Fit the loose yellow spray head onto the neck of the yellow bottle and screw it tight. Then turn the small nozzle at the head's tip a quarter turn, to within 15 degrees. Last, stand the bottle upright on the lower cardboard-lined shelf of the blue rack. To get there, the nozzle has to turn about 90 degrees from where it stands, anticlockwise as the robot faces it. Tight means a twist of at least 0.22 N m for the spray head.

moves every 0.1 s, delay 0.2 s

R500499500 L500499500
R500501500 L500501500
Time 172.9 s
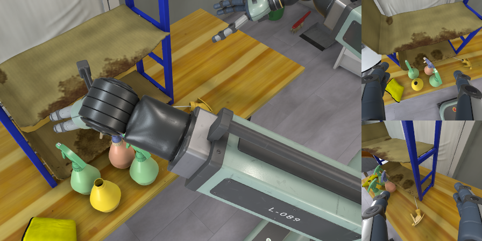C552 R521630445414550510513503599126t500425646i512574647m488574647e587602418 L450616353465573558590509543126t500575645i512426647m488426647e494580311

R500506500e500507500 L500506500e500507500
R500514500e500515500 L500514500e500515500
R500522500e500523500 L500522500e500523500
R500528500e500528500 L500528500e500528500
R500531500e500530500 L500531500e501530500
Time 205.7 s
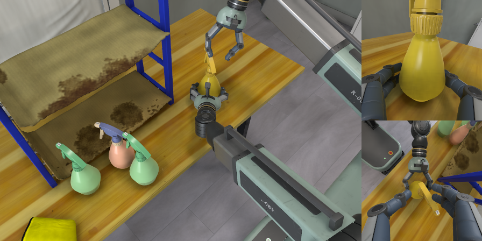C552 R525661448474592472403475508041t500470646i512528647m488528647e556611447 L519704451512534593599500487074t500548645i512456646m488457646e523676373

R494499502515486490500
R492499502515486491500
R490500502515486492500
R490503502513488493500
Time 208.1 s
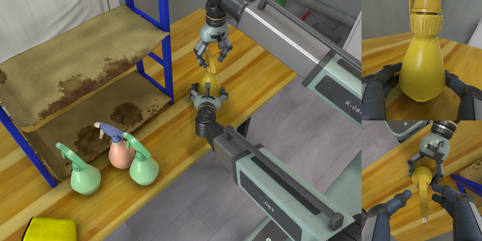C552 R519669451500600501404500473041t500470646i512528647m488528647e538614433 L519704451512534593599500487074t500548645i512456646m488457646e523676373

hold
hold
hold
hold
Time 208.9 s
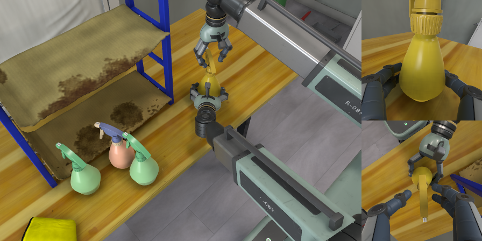C552 R519669451500600501404500473041t500470646i512528647m488528647e538614433 L519704451512534593599500487074t500548645i512456646m488457646e523676373

hold
hold
hold
hold
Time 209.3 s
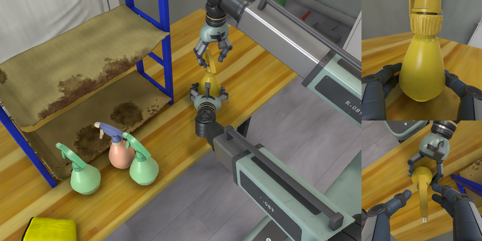C552 R519669451500600501404500473041t500470646i512528647m488528647e538614433 L519704451512534593599500487074t500548645i512456646m488457646e523676373

hold
hold
hold
hold
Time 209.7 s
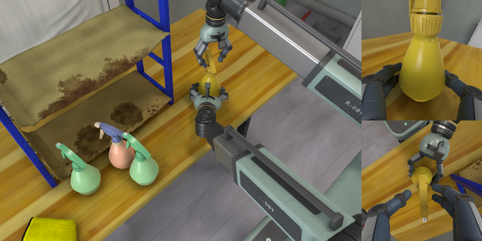C552 R519669451500600501404500473041t500470646i512528647m488528647e538614433 L519704451512534593599500487074t500548645i512456646m488457646e523676373

hold
hold
hold
hold
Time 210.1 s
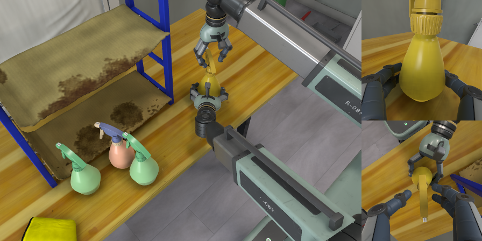C552 R519669451500600501404500473041t500470646i512528647m488528647e538614433 L519704451512534593599500487074t500548645i512456646m488457646e523676373

hold
hold
hold
hold
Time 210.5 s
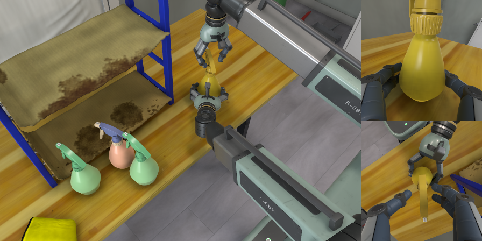C552 R519669451500600501404500473041t500470646i512528647m488528647e538614433 L519704451512534593599500487074t500548645i512456646m488457646e523676373

hold
hold
hold
hold
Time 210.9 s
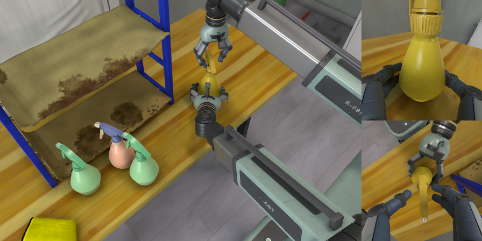C552 R519669451500600501404500473041t500470646i512528647m488528647e538614433 L519704451512534593599500487074t500548645i512456646m488457646e523676373

hold
hold
hold
hold
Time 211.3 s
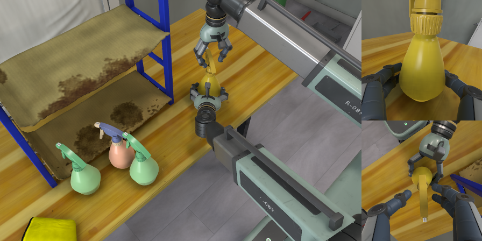C552 R519669451500600501404500473041t500470646i512528647m488528647e538614433 L519704451512534593599500487074t500548645i512456646m488457646e523676373

hold
hold
hold
hold
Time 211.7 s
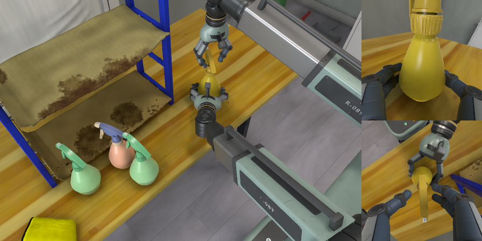C552 R519669451500600501404500473041t500470646i512528647m488528647e538614433 L519704451512534593599500487074t500548645i512456646m488457646e523676373

hold
hold
hold
hold
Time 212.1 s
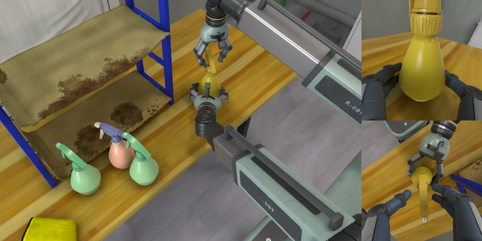C552 R519669451500600501404500473041t500470646i512528647m488528647e538614433 L519704451512534593599500487074t500548645i512456646m488457646e523676373

hold
hold
hold
hold
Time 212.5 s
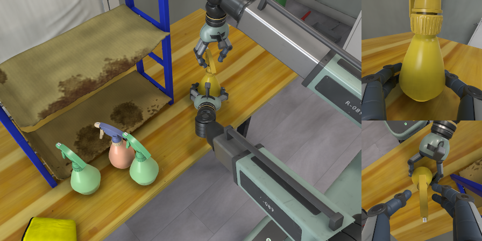C552 R519669451500600501404500473041t500470646i512528647m488528647e538614433 L519704451512534593599500487074t500548645i512456646m488457646e523676373

hold
hold
hold
hold
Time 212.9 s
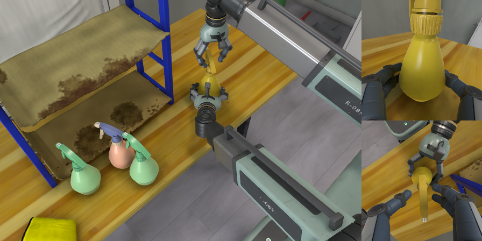C552 R519669451500600501404500473041t500470646i512528647m488528647e538614433 L519704451512534593599500487074t500548645i512456646m488457646e523676373

hold
hold
hold
hold
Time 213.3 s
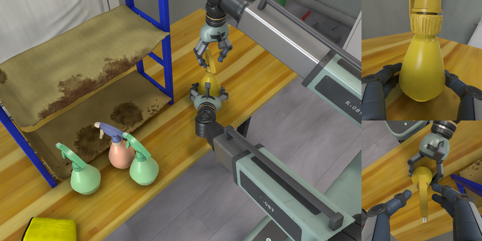C552 R519669451500600501404500473041t500470646i512528647m488528647e538614433 L519704451512534593599500487074t500548645i512456646m488457646e523676373

hold
hold
hold
hold
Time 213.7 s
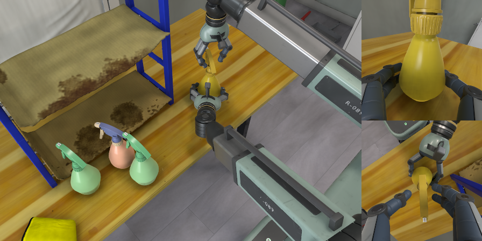C552 R519669451500600501404500473041t500470646i512528647m488528647e538614433 L519704451512534593599500487074t500548645i512456646m488457646e523676373

hold
hold
hold
hold
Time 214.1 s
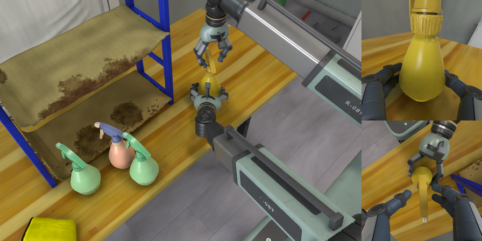C552 R519669451500600501404500473041t500470646i512528647m488528647e538614433 L519704451512534593599500487074t500548645i512456646m488457646e523676373

hold
hold
hold
R499500499t500505500i500495500m500494500
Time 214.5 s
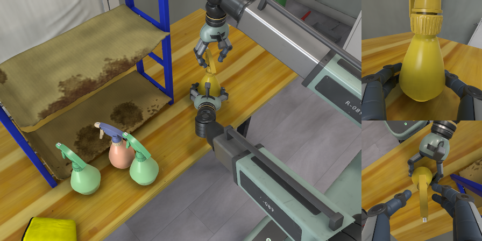C552 R519669451500600501404500473041t500470646i512528647m488528647e538614433 L519704451512534593599500487074t500548645i512456646m488457646e523676373

R498500499
Rt500505500i500495500
R498499500t500505500i500495500m500494500
Rt500505500i500495500m500494500
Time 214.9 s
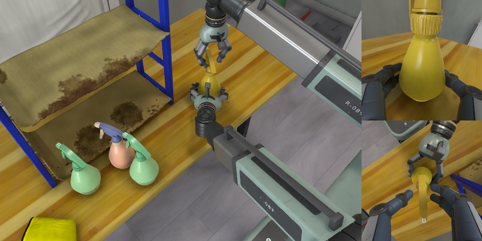C552 R519670450500600501404500473033t500474646i512524647m488524647e537614433 L519704451512534593599500487074t500548645i512456646m488457646e523676373

Rt500505500i500495500m500494500
Rt500505500i500495500m500494500
Rt500505500i500495500m500494500
Rt500505500i500495500m500494500
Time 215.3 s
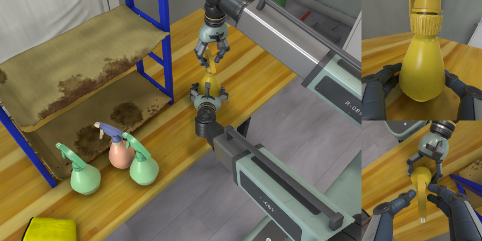C552 R519669451500600501404500473020t500481646i512518647m488517647e537614433 L519704451512534593599500487074t500548645i512456646m488457646e523676373

R501499499500502500500t500505500i500495500m500494500
R501499499500514500500t500505500i500495500m500494500
R500499499500529500500t500501499i500499499m500498499
R500499500500545501500t500510496i500493497m500491496
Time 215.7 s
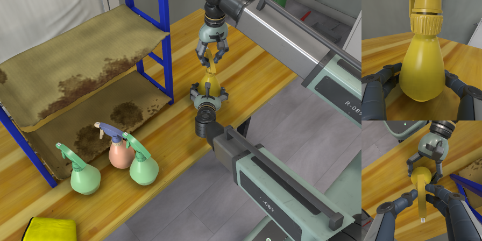C552 R519669450500600501403500474012t500484646i512514647m488513647e537614433 L519704451512534593599500487074t500548645i512456646m488457646e523676373

R500499500500556501500t500519490i500486494m500484492
R500499500500562501500t500526486i500482491m500479489
R500499500499565501500i500482492
R500499500499565501500t500524487
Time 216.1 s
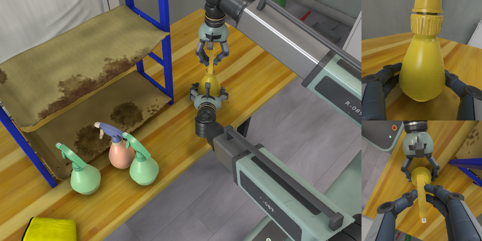C552 R519670450499600501406499535009t500486645i512512646m488512647e537614433 L519704451512534593599500487074t500548645i512456646m488457646e523676373

R501499500499566501500
R501499499500566500500
R500499499500566500500
R500499499500565500500
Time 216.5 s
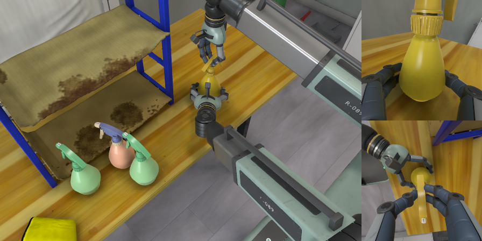C552 R519670451499600501458499591008t500486645i512512646m488511646e537614433 L519704451512534593599500487074t500548645i512456646m488457646e523676373

R500499500499565501500
R500499500499565501500
R500499500499565501500
R500499499500566501500
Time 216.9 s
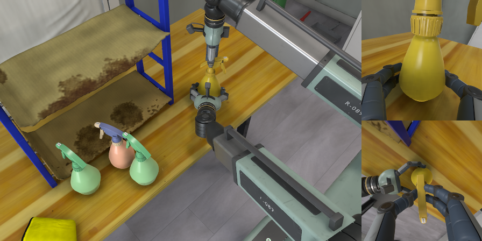C552 R519670451499600501533499594008t500486645i512512646m488511646e537614433 L519704451512534593599500487074t500548645i512456646m488457646e523676373

R500499499500566501500
R500498499500566501500
R500498500499565501500
R500499500499565501500
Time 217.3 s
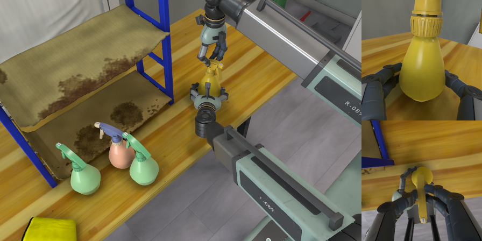C552 R519670450499600501590500544008t500486645i512512646m488511646e537614433 L519704451512534593599500487074t500548645i512456646m488457646e523676373

R500499500499564501500
R500499500500558501500
R500499500500548500500
R500498499500531500500
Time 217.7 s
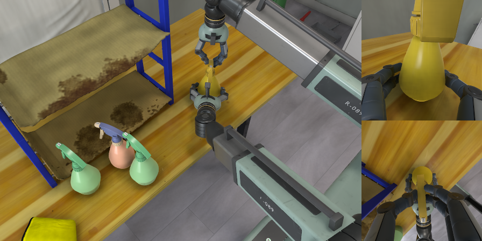C552 R519670451499600501596501471008t500486645i512512646m488511646e537614433 L519704451512534593599500487074t500548645i512456646m488457646e523676373

hold
R500498499500505501500
hold
hold
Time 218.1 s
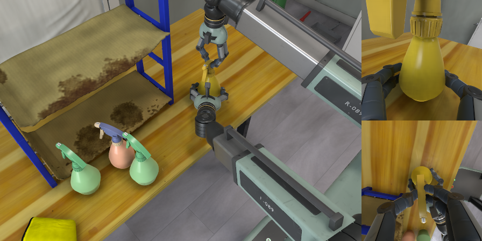C552 R519670450500600501584501446008t500486645i512512646m488511646e537614433 L519704451512534593599500487074t500548645i512456646m488457646e523676373

hold
hold
hold
hold
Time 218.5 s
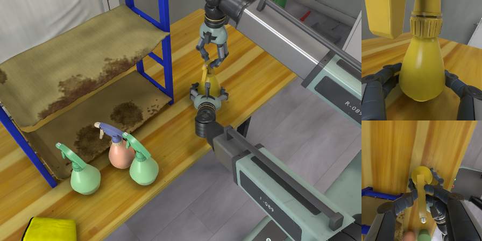C552 R519670450499600501584501446008t500486645i512512646m488511646e537614433 L519704451512534593599500487074t500548645i512456646m488457646e523676373

hold
hold
hold
hold
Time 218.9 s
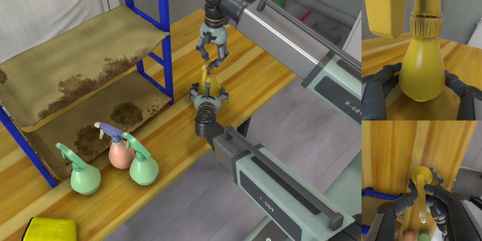C552 R519670450499600501584501446008t500486645i512512646m488511646e537614433 L519704451512534593599500487074t500548645i512456646m488457646e523676373

hold
hold
hold
hold
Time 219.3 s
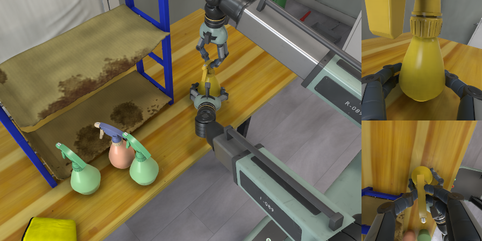C552 R519670450499600501584501446008t500486645i512512646m488511646e537614433 L519704451512534593599500487074t500548645i512456646m488457646e523676373

hold
hold
hold
hold
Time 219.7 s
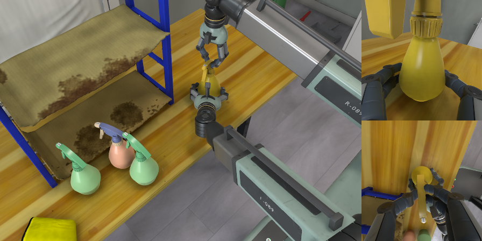C552 R519670450499600501584501446008t500486645i512512646m488511646e537614433 L519704451512534593599500487074t500548645i512456646m488457646e523676373

hold
hold
hold
hold
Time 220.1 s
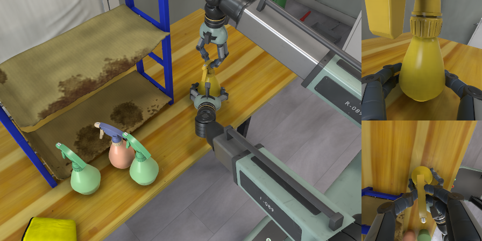C552 R519670450499600501584501446008t500486645i512512646m488511646e537614433 L519704451512534593599500487074t500548645i512456646m488457646e523676373

hold
hold
hold
hold
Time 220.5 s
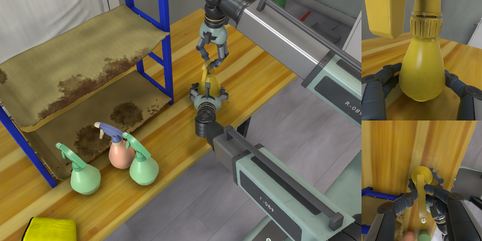C552 R519670450499600501584501446008t500486645i512512646m488511646e537614433 L519704451512534593599500487074t500548645i512456646m488457646e523676373

hold
hold
hold
hold
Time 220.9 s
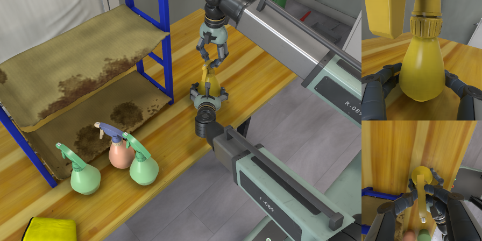C552 R519670450499600501584501446008t500486645i512512646m488511646e537614433 L519704451512534593599500487074t500548645i512456646m488457646e523676373

hold
hold
hold
hold
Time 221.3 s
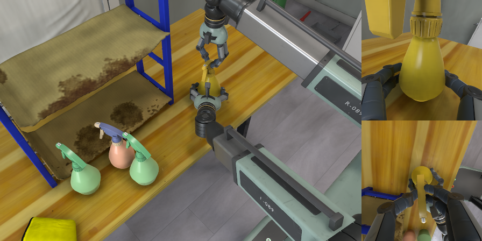C552 R519670450499600501584501446008t500486645i512512646m488511646e537614433 L519704451512534593599500487074t500548645i512456646m488457646e523676373

hold
hold
hold
hold
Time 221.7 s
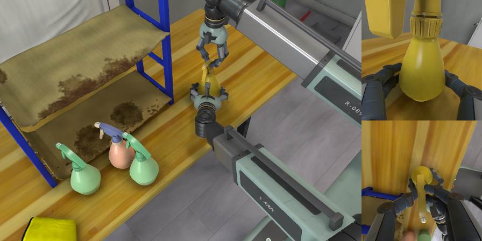C552 R519670450499600501584501446008t500486645i512512646m488511646e537614433 L519704451512534593599500487074t500548645i512456646m488457646e523676373

hold
hold
hold
hold
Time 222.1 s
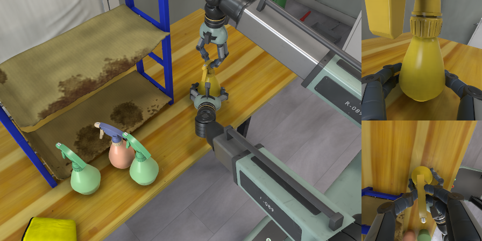C552 R519670450499600501584501446008t500486645i512512646m488511646e537614433 L519704451512534593599500487074t500548645i512456646m488457646e523676373

hold
hold
hold
hold
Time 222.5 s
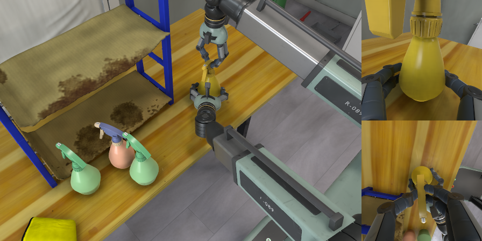C552 R519670450499600501584501446008t500486645i512512646m488511646e537614433 L519704451512534593599500487074t500548645i512456646m488457646e523676373

hold
hold
hold
hold
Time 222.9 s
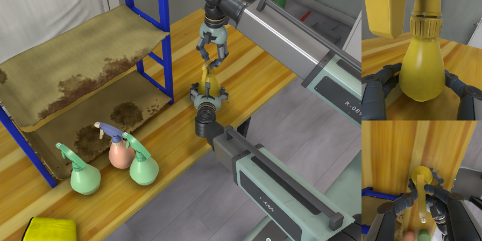C552 R519670450499600501584501446008t500486645i512512646m488511646e537614433 L519704451512534593599500487074t500548645i512456646m488457646e523676373

hold
hold
hold
hold
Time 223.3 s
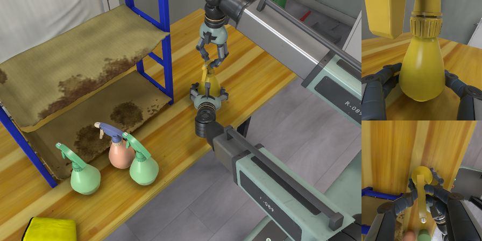C552 R519670450499600501584501446008t500486645i512512646m488511646e537614433 L519704451512534593599500487074t500548645i512456646m488457646e523676373

hold
hold
hold
hold
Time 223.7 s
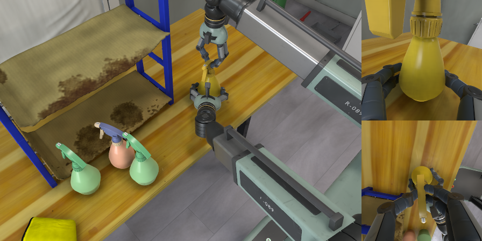C552 R519670450499600501584501446008t500486645i512512646m488511646e537614433 L519704451512534593599500487074t500548645i512456646m488457646e523676373

hold
hold
hold
hold
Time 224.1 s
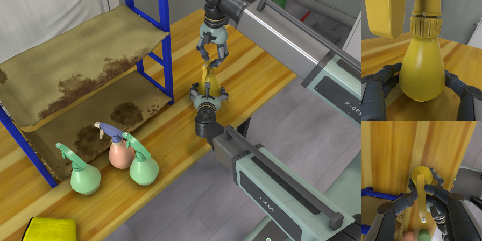C552 R519670450499600501584501446008t500486645i512512646m488511646e537614433 L519704451512534593599500487074t500548645i512456646m488457646e523676373

hold
hold
hold
hold
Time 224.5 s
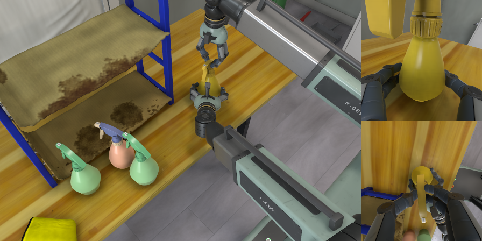C552 R519670450499600501584501446008t500486645i512512646m488511646e537614433 L519704451512534593599500487074t500548645i512456646m488457646e523676373

hold
hold
hold
hold
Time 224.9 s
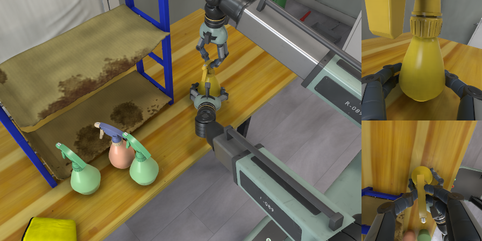C552 R519670450499600501584501446008t500486645i512512646m488511646e537614433 L519704451512534593599500487074t500548645i512456646m488457646e523676373

hold
hold
hold
hold
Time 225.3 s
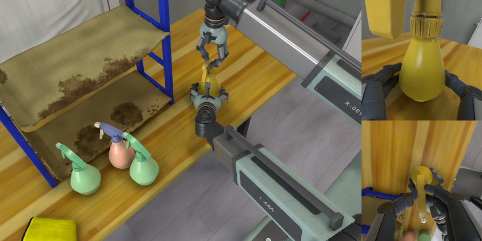C552 R519670450499600501584501446008t500486645i512512646m488511646e537614433 L519704451512534593599500487074t500548645i512456646m488457646e523676373

hold
hold
Rt500516492i500489496m500486494
Rt500504499i500497499m500497499
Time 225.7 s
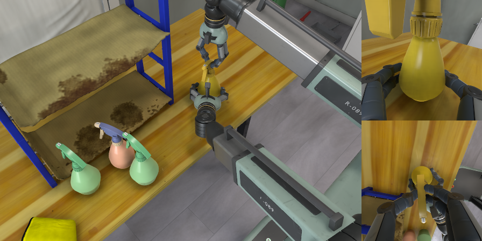C552 R519670450499600501584501446008t500486645i512512646m488511646e537614433 L519704451512534593599500487074t500548645i512456646m488457646e523676373

Rt500498500i500501500m500501500
R500499500t500497500i500504500m500503500
Rt500494500i500507500m500508500
Rt500489499i500512500m500513499
